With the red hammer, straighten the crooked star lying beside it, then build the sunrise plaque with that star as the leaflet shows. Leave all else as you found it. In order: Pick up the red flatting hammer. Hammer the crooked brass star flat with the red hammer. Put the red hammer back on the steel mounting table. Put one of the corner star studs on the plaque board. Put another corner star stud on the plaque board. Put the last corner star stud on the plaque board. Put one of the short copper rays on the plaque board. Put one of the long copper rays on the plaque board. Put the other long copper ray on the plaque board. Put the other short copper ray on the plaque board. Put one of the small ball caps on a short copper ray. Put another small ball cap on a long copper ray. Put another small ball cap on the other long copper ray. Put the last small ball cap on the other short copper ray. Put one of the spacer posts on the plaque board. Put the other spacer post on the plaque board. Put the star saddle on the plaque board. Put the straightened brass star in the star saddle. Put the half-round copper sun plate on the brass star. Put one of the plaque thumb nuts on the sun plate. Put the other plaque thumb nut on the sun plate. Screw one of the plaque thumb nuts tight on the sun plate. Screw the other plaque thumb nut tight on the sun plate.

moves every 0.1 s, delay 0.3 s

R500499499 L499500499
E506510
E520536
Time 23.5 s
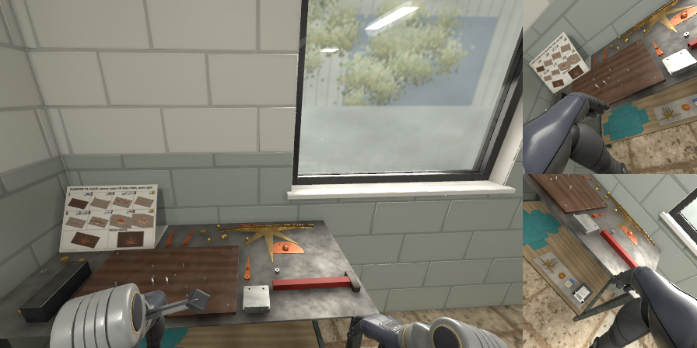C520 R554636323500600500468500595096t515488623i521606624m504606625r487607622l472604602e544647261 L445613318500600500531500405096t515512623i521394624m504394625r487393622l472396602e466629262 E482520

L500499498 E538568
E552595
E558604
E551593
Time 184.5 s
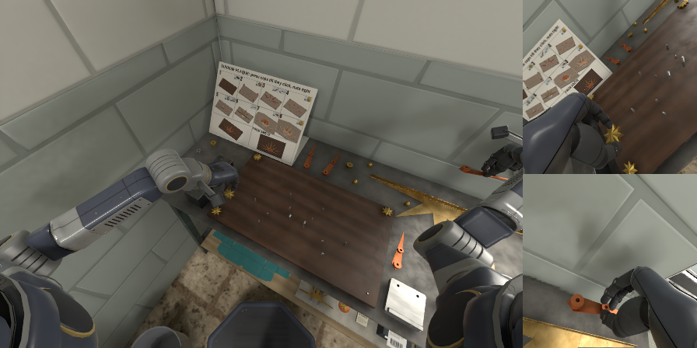C553 R663621343503600504565495576000t516542622i523556624m506556624r490543556l478542551e590605281 L476635329500600500433500426010t515471624i515436625m506455563r490457556l478458551e391600276 E500553

Rt499494504i501500502m500499503r501498510l501497509 L541500473500509499500e528503523
R499498499 L519499486e514499512
Rt499497503i501498501m500499501 L503499497
Rt499500500i500498499m500498499
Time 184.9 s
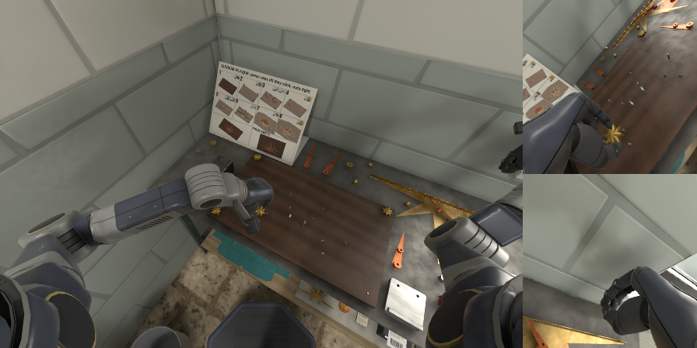C553 R665617341502600504565496576000t516546621i523554624m507552623r490542556l478542551e591604281 L499634314501600499421500439011t515471624i516436625m506455563r490457556l478458551e403603287 E500553

Rt500509497i499494498m499495497r500500499l500501499
Rt501516494i498492497m499492496r499500497l501500497
Rt502519492i498491497m499491495l501500497
Rr500500497l501500497 L507502494500502500500
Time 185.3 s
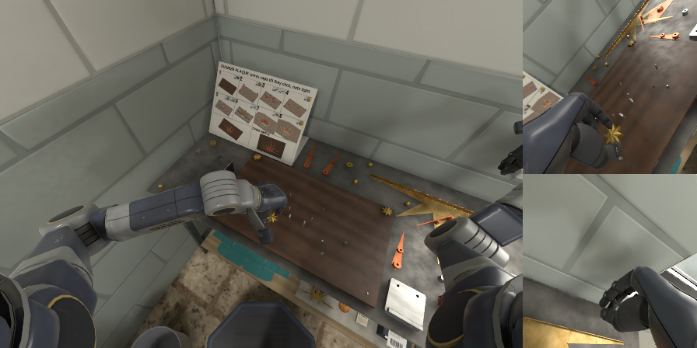C553 R665617341503600504565496576000t516541624i524553625m506551625r491541566l479539560e592604281 L502634313501600500420500441011t515471624i516436625m506455563r490457556l478458551e404603288 E500553

Rr500500497 L517505488500504500500
Rl500500498 L530508480500507500500
Rr500500497l500500498 L542512473501509500500
Rl500500498 L549515467501511500500e543507516
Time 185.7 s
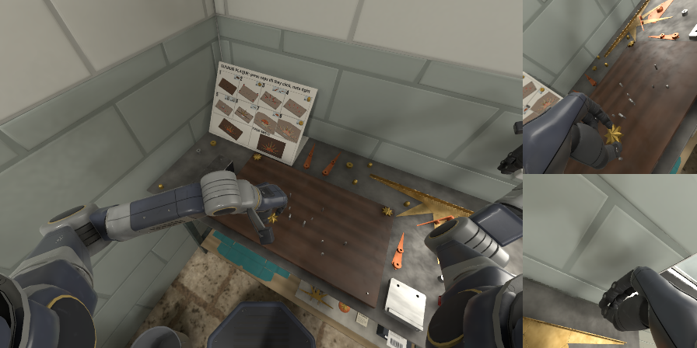C553 R665617341502600504565496576000t516545623i524551625m506549624r490540562l479539556e592604281 L504635311501600500418500442011t515471624i516436625m506455563r490457556l478458551e407603289 E500553

Rr500501497l500501498 L552515466500511499500t501490497i501510497e547504514
Rl500501498 L552515466500511499500t501487497i501512497e549503511
L551515466500511499500t502485496i502514496e550502507
Rr500501499l500501499 L552515466500512499500t502484496i502516495e551501504
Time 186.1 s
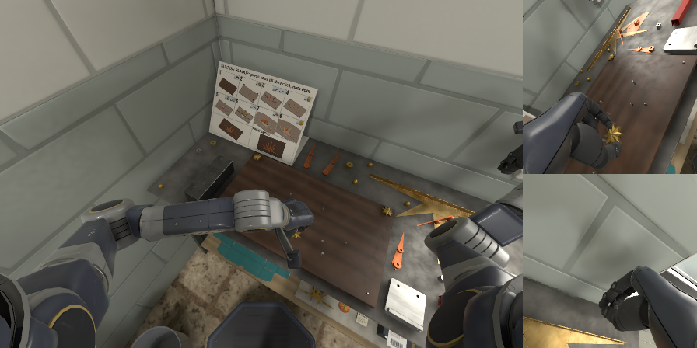C553 R665617341502600503565496576000t516545623i524551625m506549624r490540559l479539554e591604281 L523641300500600500411500455011t515471624i516436625m506455563r490457556l478458551e425606296 E500553

Rl500501499 L552515467501512499500t502482494i503519493e552498501
Rr500501499l500501499 L549514469501511499500e550496498
Rr499501499l500501499 L545512471500510499500e546494495
L536509477500508498500i503518494e536495494
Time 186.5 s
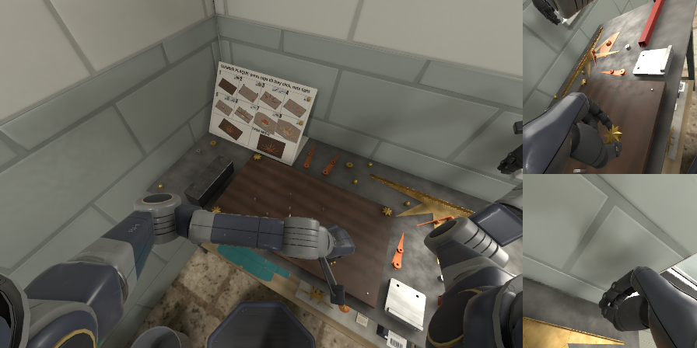C553 R665617341503600504565496576000t516545623i524551625m506549624r490542557l478541552e591604281 L546648285500600500404500471010t516470624i515436625m506455563r490457556l478458551e448606298 E500553

L525506484500505498500e525496494
R498498499r500501500 L513503491
L504499497500501499500t501483495i503517494
Lt501489497i502511497
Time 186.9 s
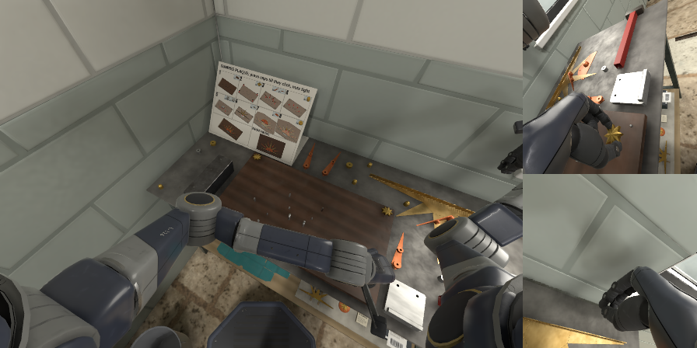C553 R665617341502600504565496576000t516545623i524551625m506549624r490543556l478542551e591604282 L564653274500600500401500484010t516470624i515436625m506455563r490457556l478458551e464604296 E500553

Lt500493498i501507498
hold
hold
L499506496
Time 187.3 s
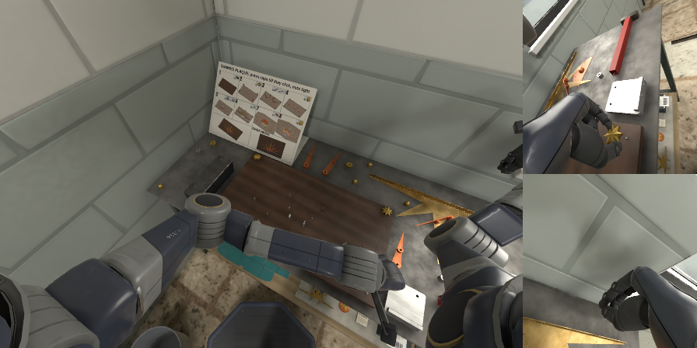C553 R665617341502600504565496576000t516545623i524551625m506549624r490543556l478542551e591604281 L567654273501600500401501486010t516471624i515436625m506455563r490457556l478458551e466604296 E500553

L499512494
L499511495
L499507497
L499504499
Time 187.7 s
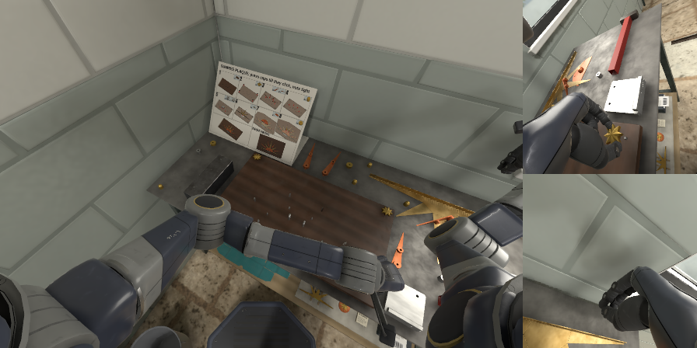C553 R665617341502600504565496576000t516545623i524551625m506549624r490543556l478542551e591604281 L567657272501600500401501486011t515471624i515435625m506455563r490457556l478458551e466605295 E500553

L499503500
L499503499
L499503499
L499503499
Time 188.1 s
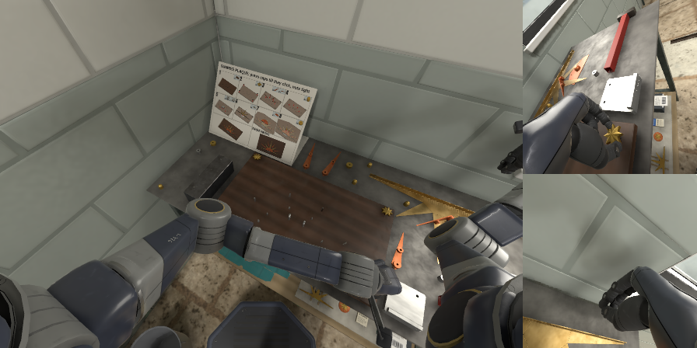C553 R665617341502600504565496576000t516545623i524551625m506549624r490543556l478542551e591604281 L567659271501600500401501486011t515471624i515435625m506455563r490457556l478458551e465606294 E500553

L499502499
L499502499
L499503499
Lt501491498i501510498
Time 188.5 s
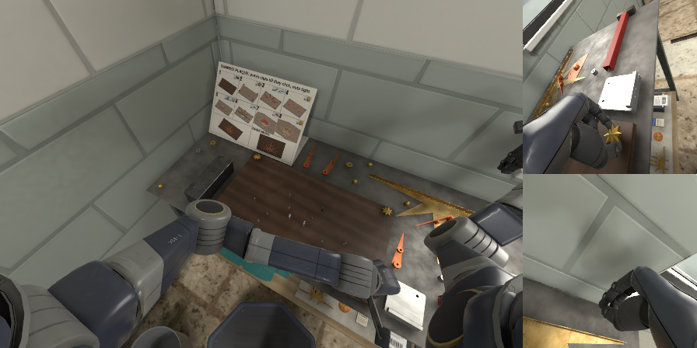C553 R665617341502600504565496576000t516545623i524551625m506549624r490543556l478542551e591604281 L567660271501600500401501486011t515471624i515435625m506455563r490457556l478458551e465606293 E500553

Lt502489497i502512497
Lt502487497i502514496
Lt502485496i503515495
L498502498t502482495i503518494
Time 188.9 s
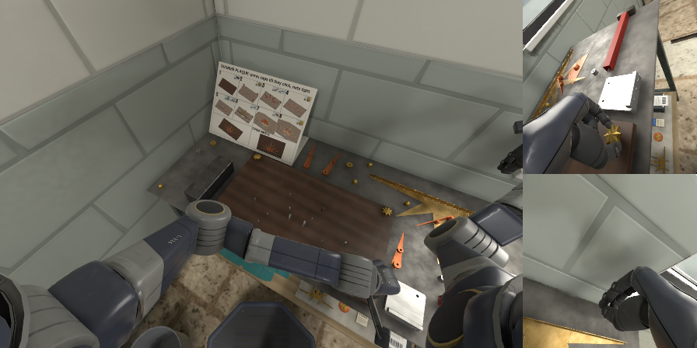C553 R665617341502600504565496576000t516545623i524551625m506549624r490543556l478542551e591604282 L567661271501600500401501486010t515471624i515436625m506455563r490457556l478458551e466607293 E500553

L497503497
L497502496t502485495i502515495
Lt501491498i501509498
Lt501492498i501508498
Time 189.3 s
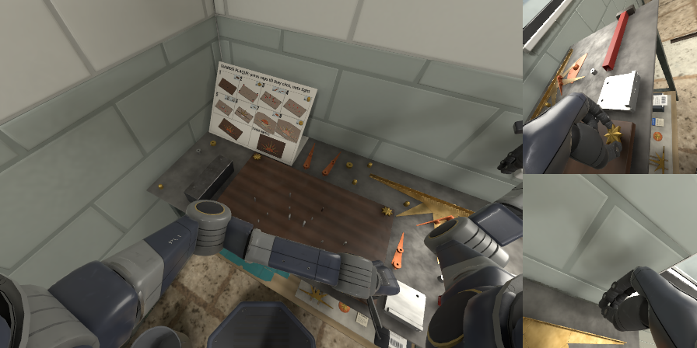C553 R665617341502600504565496576000t516545623i524551625m506549624r490543556l478542551e591604281 L566662271501600500401501486010t515470624i516436625m506455563r490457556l478458551e465607293 E500553

L499501498t502491498i502511497
L500501499t502489497i502514496
Lt502487496i502515495
L499500499t502484495i502517494
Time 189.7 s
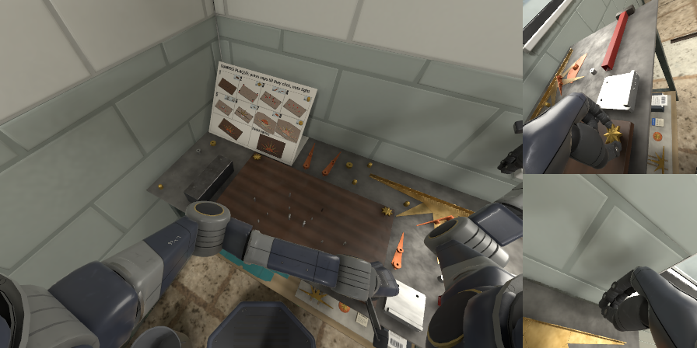C553 R665617341502600504565496576000t516545623i524551625m506549624r490543556l478542551e591604281 L566662271501600500401501486010t515470624i515435625m506455563r490457556l478458551e465607293 E500553

L498500500t503482495i503518494
hold
L497500499t503484495i503516495
Lt502483494i503518494
L497500498
L498500497t502484495
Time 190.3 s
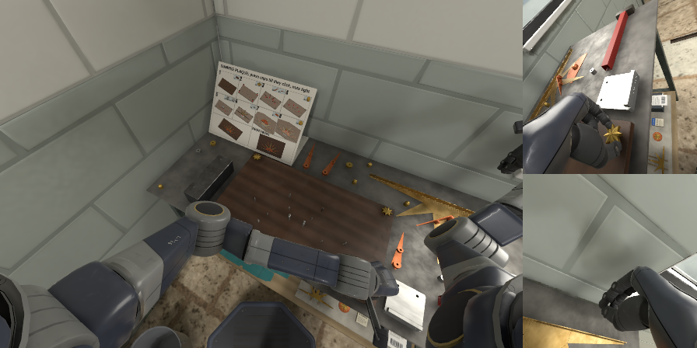C553 R665617341502600504565496576000t516545623i524551625m506549624r490543556l478542551e591604282 L566662271501600500401501486009t515470624i515436625m506455563r490457556l478458551e465607293 E500553

hold
L499500498
hold
hold
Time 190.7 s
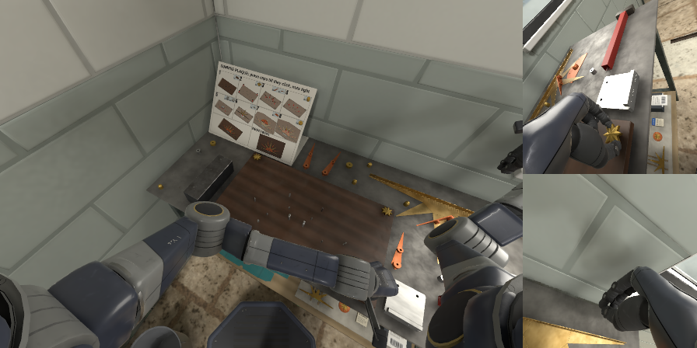C553 R665617341502600504565496576000t516545623i524551625m506549624r490543556l478542551e591604281 L566662271501600500401501486009t515469624i515435625m506455563r490457556l478458551e465607293 E500553

L499500499500500501500
hold
L499502499
L498503499
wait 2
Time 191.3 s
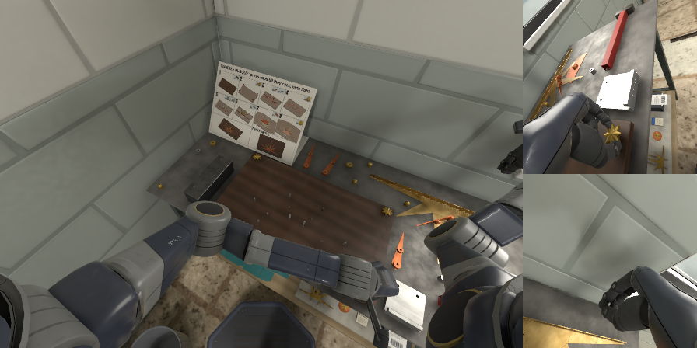C553 R665617341502600504565496576000t516545623i524551625m506549624r490543556l478542551e591604281 L566662271500600500401500486009t515469624i515435625m506455563r490457556l478458551e465607293 E500553

hold
L499499499500500500500
hold
hold
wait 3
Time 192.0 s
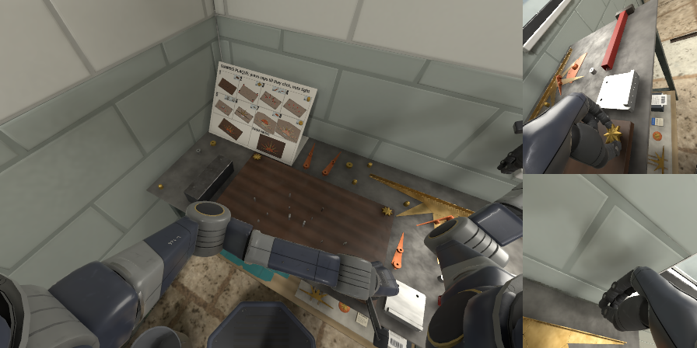C553 R665617341502600504565496576000t516545623i524551625m506549624r490543556l478542551e591604281 L566662271501600500401501486009t515470624i515435625m506455563r490457556l478458551e465607293 E500553

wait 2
R495505497500495500500t501514494i497493497 Lt502489497i502512497
R491513495500490500500t500501498i499503499m500504499r500499502l501499502 Lt501497499i501504499
R487523493499483500500t499479502i502521502m501523502r500498506l501497504 Lt500501500i500499500
R483531492499477500500t500470502i501529501m501533502l500499505 L499498499t500502500i500498500
R480536490499474501500t500468502i500522501m500525501l500499504 L498490499t500503500i500497500
R478537489499473501500i498515499m500515499r500500502 L494481502501498500500t500505500i500496500r500500501
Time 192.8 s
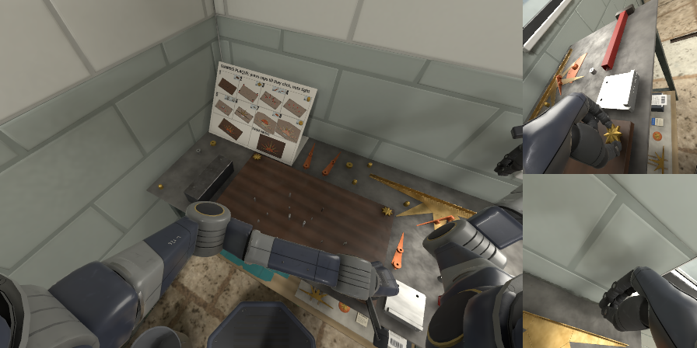C553 R662621340502600503557496582000t516544623i524554625m506552624r490543557l478541552e590607279 L566662271501600500401501486010t515470624i515435625m506455563r490457556l478458551e465607293 E500553

R478538490499472500500i499507499r500500502l500500502 L477479513501493501500t500506500i500496500m500501505r500501502l500500503
R478537490499472500500r500500502 L460482524500487501500i500497500m500502507r500502506l501502505e463506507
R480533491499475500500r500500502l501500502 L450486531500483500500m500502508r500501504l501503506e453509504
R484527492499479500500 L446488533500482500500m500500506r500501506l500501503e450510499
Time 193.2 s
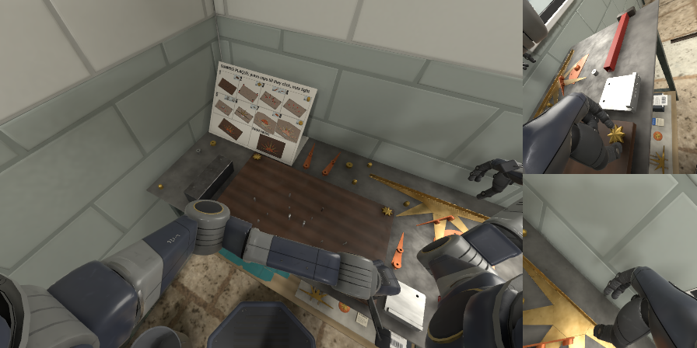C553 R654637336500600502520498598056t515511625i524582626m506582625r490541563l478540557e588612274 L564657272500600500401501483017t515475624i515430625m506455563r490457556l478458551e461607295 E500553

R488520494499485500500r500499501 L446489533500482501500r500501505l500500502e451509494
R492513496500490500500r500499501l500499501 L447490533500481501500l500500502e453507491
R496506497500495500500 L447490533500481501500m500500501e455504489
R498501498 L446490533500482501500m500500501e456502487
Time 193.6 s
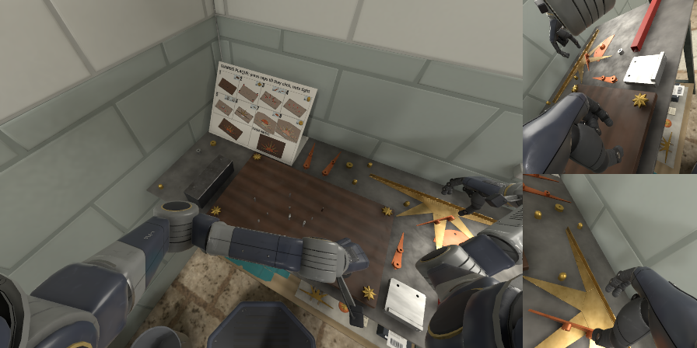C553 R647651332500600500485500599060t515509625i524584625m507584625r490541565l479540559e588614271 L543650286501600500409501459020t515478624i515428625m507457572r490459563l478460557e440611294 E500553

L445490533500482501500r500500501e458500485
L445490533500482501500l501501501e461498484
L446490533500482501500e464496483
L446490533500481501500e467495483
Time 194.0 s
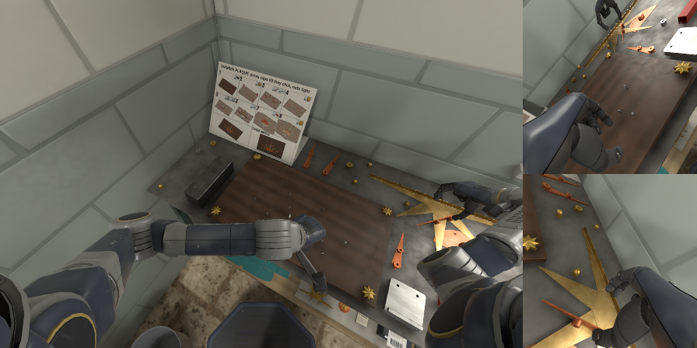C553 R645654332500600500479500598060t515509625i524584625m507584625r490540566l478539559e588614271 L520646301501600500423501436021t515478624i515428625m507457574r490460565l478460559e420613287 E500553

L446490533500481501500e470494483
L447489533500482501500e473494483
L446489534500482501500e477493484
L447490533500482500500e480493486
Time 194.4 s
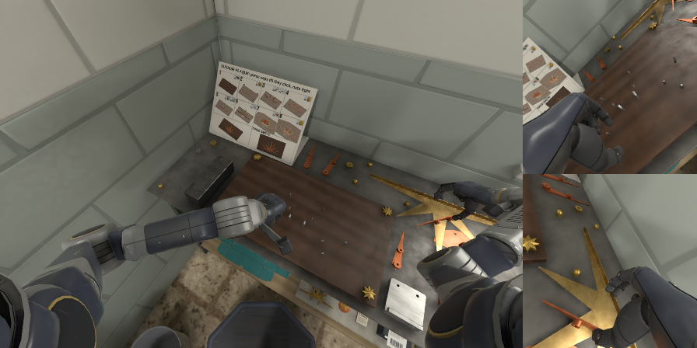C553 R645654332500600500479500598060t515509625i524584625m507584625r490540566l478539559e589614271 L497642315500600500444500417021t515478624i515428625m507457574r490460566l479461560e405611279 E500553

L450490531501483500500e483493489
L456491527501485501500
L466493520500488501500
L476496513500492500500
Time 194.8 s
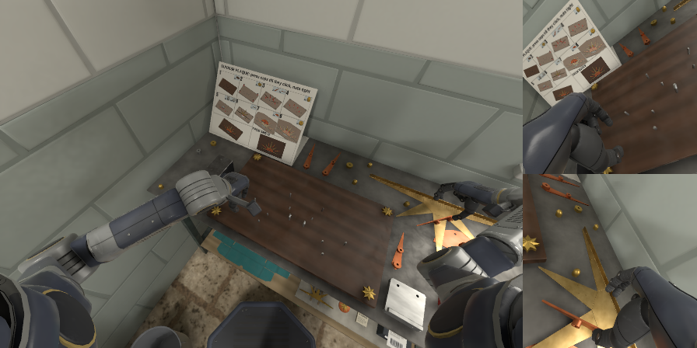C553 R645654332500600500479500598060t515509625i524584625m507584625r490540566l478539559e589614271 L474637330500600500469500405021t515478624i515428625m507457574r490460566l479461560e396608272 E500553

L488497506500496500500
hold
hold
L499500499
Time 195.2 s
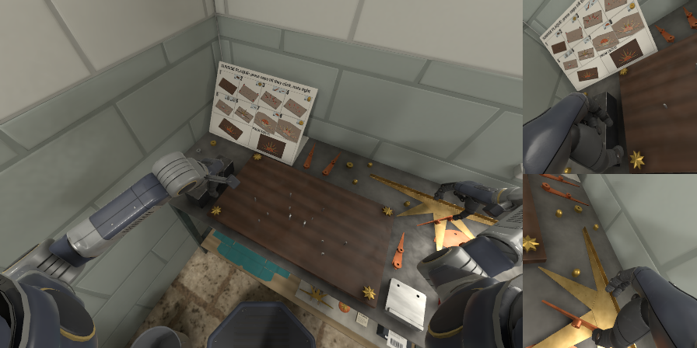C553 R645654332500600500479500598060t515509625i524584625m507584625r490540566l478539559e589614271 L461634338500600500484500401021t515478624i515428625m507457574r490460566l479461560e393607270 E500553

R499500499
R499507499
R499514499
R499516499
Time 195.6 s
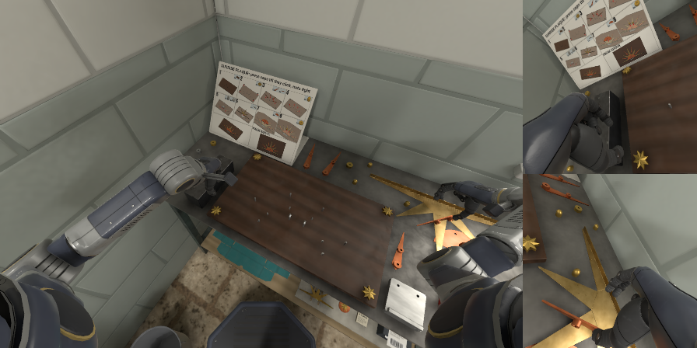C553 R645654332500600500479500598060t515509625i524584625m507584625r490540566l478539559e589614271 L460634338499600500484500401021t515478624i515428625m507457574r490460566l479461560e393607271 E500553

R499515500
R499512501
R499508501
R499503502
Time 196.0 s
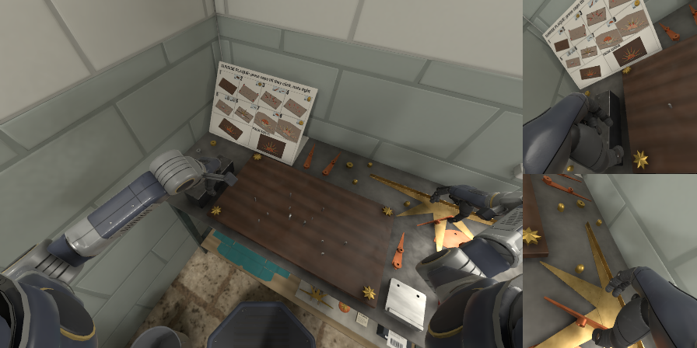C553 R645661332500600500479500598060t515509625i524584625m507584625r490540566l478539559e588614270 L460634338499600500484500401021t515478624i515428625m507457574r490460566l479461560e393607271 E500553

R499500503
R498498504
R498498505
R498497505
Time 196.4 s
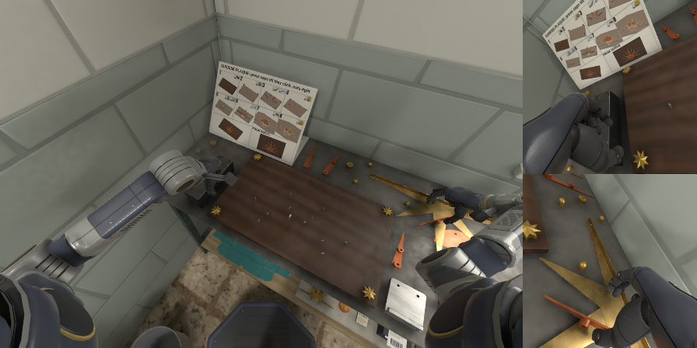C553 R645663333500600500479500598060t515509625i524584625m507584625r490540566l478539559e588614271 L460634338499600500484500401021t515478624i515428625m507457574r490460566l479461560e393607271 E500553

R498497505
R498495504
R498493502t500503500i500496500m500496500
R498488499501499500500t500511500i500488500m500488500
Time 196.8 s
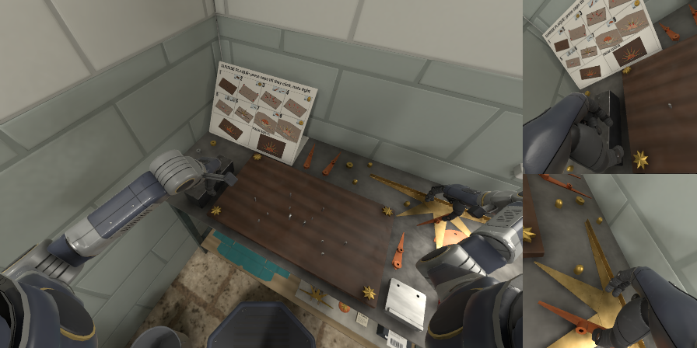C553 R645663336500600500479500598060t515509625i524584625m507584625r490540566l478539559e589613272 L460634338499600500484500401021t515478624i515428625m507457574r490460566l479461560e393607271 E500553

R497485494i500488500m500488500
R494487486502500501500t500511500i500489500m500489500
R491491479502500501500t500504500i500495500m500495500
R492494479502500500500t500504500i500497500m500497500
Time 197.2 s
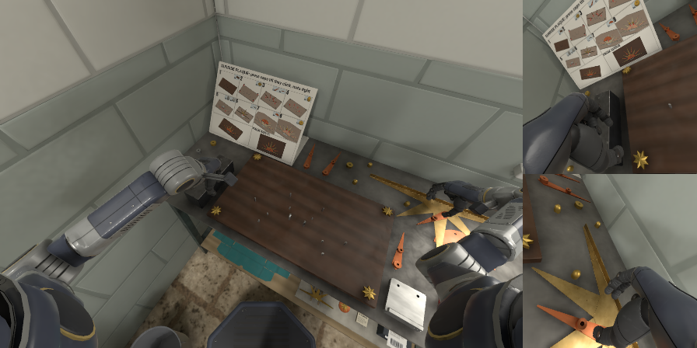C553 R644658336500600501478499598042t515518625i524574625m507574625r490540566l478539559e588613272 L460634338499600500484500401021t515478624i515428625m507457574r490460566l479461560e393607271 E500553

R494496483502500500500t500503499i500498500m500498500
R496497490t500510498i500495499m500495499r500500498l501501498
Rt500501500i500501500m499500500r500500501l501500500 L500500500
Ri500502500m500501500r500500501
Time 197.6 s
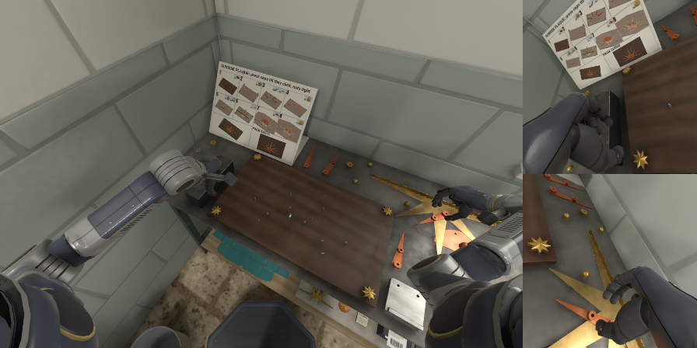C553 R641655328500600504478496597030t515524625i524569625m507569625r490540566l478539559e584619267 L460634338499600500484500401021t515478624i515428625m507457574r490460566l479461560e393607271 E500553

Rl500500501
R499500499m500501500
R500505499499497501500
R500510500499494501500
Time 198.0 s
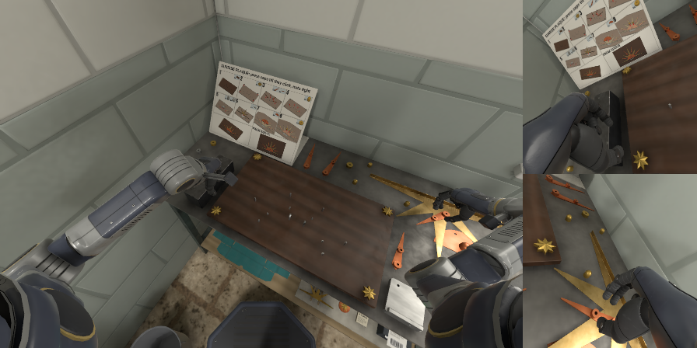C553 R641655327499600504478496597028t515525625i524569625m506568625r490540566l479539559e584619267 L461634339499600500484500401021t515478624i515428625m507457574r490460566l479461560e394607271 E500553

R500515500499493501500
R499519500498494501500t500502500i500497500m500498500
R499517500t500507499i500498500r500500499
R499512499t500502500i500498500r501500500
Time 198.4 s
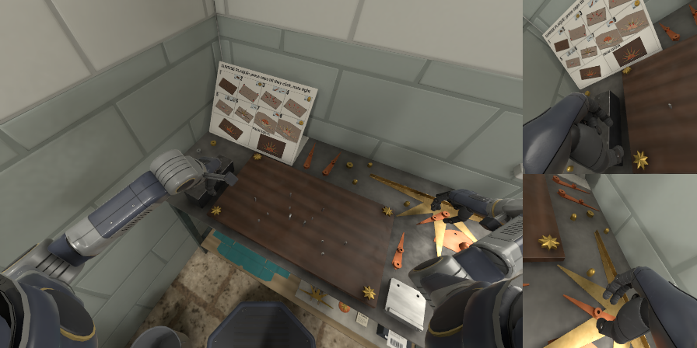C553 R641660327497600502471497596029t515525625i524569625m506569625r490540566l479539559e586617268 L461634339499600500484500401021t515478624i515428625m507457574r490460566l479461560e394607271 E500553

R499506498i500499500r500500501
Rr500500501
R500501499
Rt499502500i500496500m500496500
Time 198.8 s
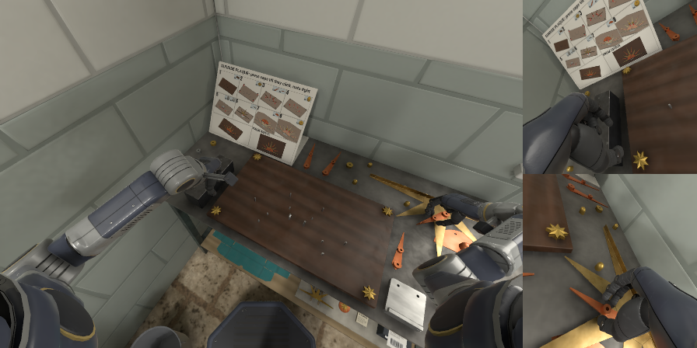C553 R641665327497600501469498595023t516529624i524567625m506567625r491540566l479539559e587616268 L461634339499600500484500401021t515478624i515428625m507457574r490460566l479461560e394607271 E500553

Rt499504500i500495500
Rt499504500i500495500m500495500
R499501499t499504500i500495500m500495500
Rt499505500i500495500m500495500
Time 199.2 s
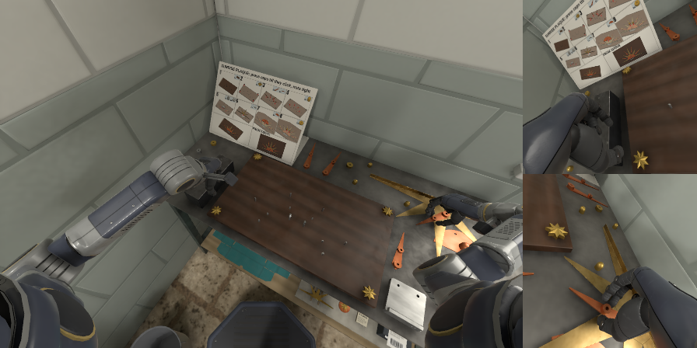C553 R641665327497600501469498595018t516530624i524563625m506564625r490540567l479539559e587616268 L461634339499600500484500401021t515478624i515428625m507457574r490460566l479461560e394607271 E500553

Ri500495500m500495500
Rt500501500i500494500m500495500
Ri500500499m500495500
Rm500494499
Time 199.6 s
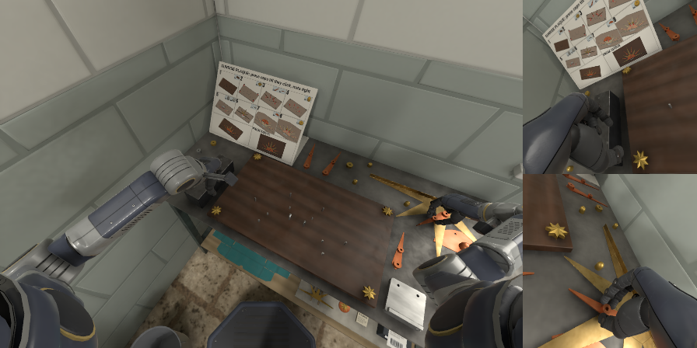C553 R641665328497600501469498595011t515533625i524558626m506559626r490540567l479539559e587616268 L461634339499600500484500401021t515478624i515428625m507457574r490460566l479461560e394607271 E500553

Rm500494499
Rt500507498i499498500m500497498r500500499
Rt501515496i499494499m500495497r500500497l500500498
Rt501522492i498491497m499491495
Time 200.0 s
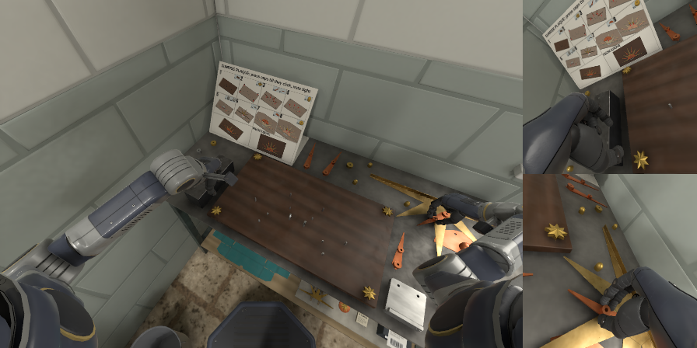C553 R641665328497600501469498595011t515531625i524558625m506556626r490540567l479539559e587616268 L461634339499600500484500401021t515478624i515428625m507457574r490460566l479461560e394607271 E500553

Rt502523492i498490497m499489495r500500497l501500497
Rt502521492i498490496r500500497
R500499499500500500500t502520493i498489496r500500497l501501498
Rr500500497l500500498
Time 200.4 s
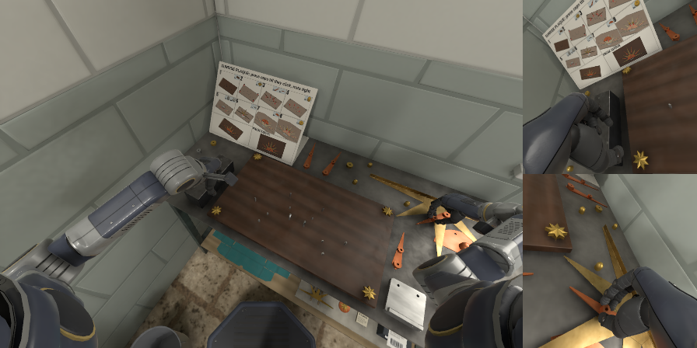C553 R641665328497600501469498595008t515534624i524557625m506557626r490540564l479539557e587616268 L461634339499600500484500401021t515478624i515428625m507457574r490460566l479461560e394607271 E500553

R500500499
Rm499489494r500500497l500500498
hold
R499499499r500501498l500501498
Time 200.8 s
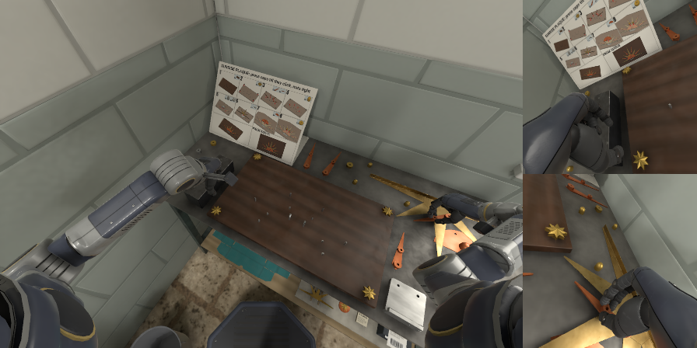C553 R641665328497600501469498595006t516535624i524557625m506556626r490540560l479539554e587616268 L461634339499600500484500401021t515478624i515428625m507457574r490460566l479461560e394607271 E500553

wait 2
Rr499501499l500501499
Rt501514495i498492497m500492496
Rt500505499i499497499m500497499r500500499
Rt500499500i500501500m500501500r501499501l500499501
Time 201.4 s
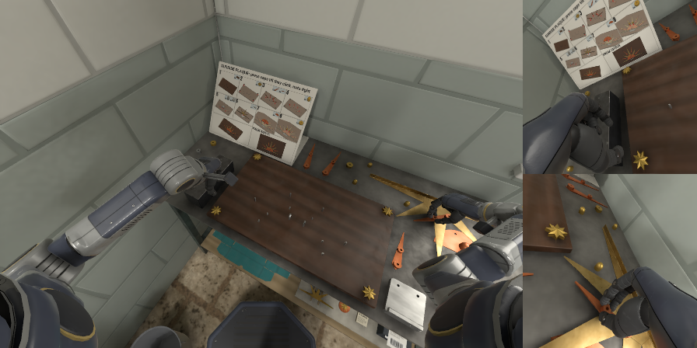C553 R641665328497600501469498595006t516535624i524557625m505556626r490541557l478541552e587616268 L461634339499600500484500401021t515478624i515428625m507457574r490460566l479461560e394607271 E500553

Rt500498500i500502500m500502500
Rt500497500i500503500m500504500
Rt500496500i500504500m500505500
Rt500491500i500510500m500511500r500500502l501499502
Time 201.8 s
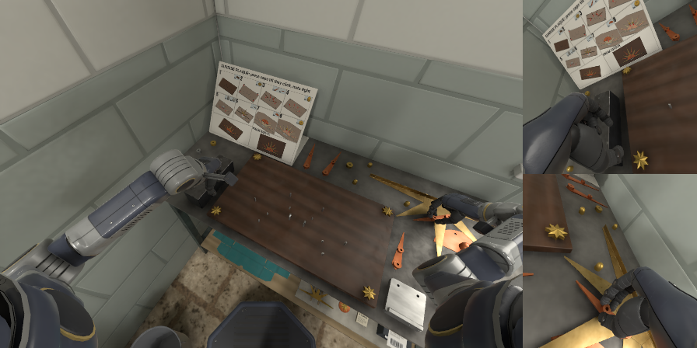C553 R641665328497600501469498595010t516533625i524558626m505557626r491540558l478540552e587617268 L461634339499600500484500401021t515478624i515428625m507457574r490460566l479461560e394607271 E500553

Rt500494500m501509500r499501504l501498503
Rr499500504l501499505
hold
Rr500500502l500500503
